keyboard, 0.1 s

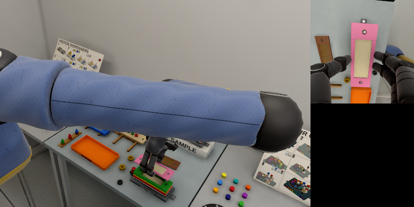R 56 818 742, -2 100 -1, -54 -2 -84, 51, tips 0 -37 177, 15 36 178, -15 36 178. Base. Camera 948, 4 56 83, 100 -7 0

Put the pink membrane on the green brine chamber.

> f2 x15
